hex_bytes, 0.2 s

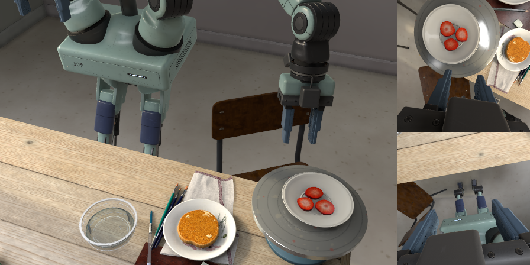R -342 385 838, 0 100 0, -95 0 31, 94. L 203 533 591, -1 96 -27, -100 -1 3, 42. Camera 746, 0 66 75, 100 0 0

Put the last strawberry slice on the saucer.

done
